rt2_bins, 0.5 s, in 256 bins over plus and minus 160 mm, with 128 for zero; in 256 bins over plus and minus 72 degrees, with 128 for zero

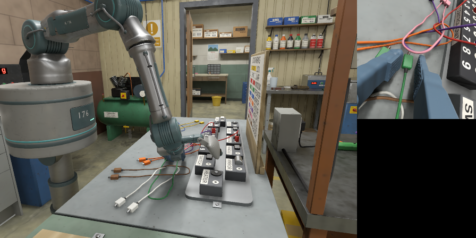R 564 12 880, 0 76 -65, 98 13 15, 25. Base. Camera 735 -749 1237, -22 94 -25, 97 22 -2

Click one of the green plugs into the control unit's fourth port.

0 129 128 128 128 128 128 254 128 128 128
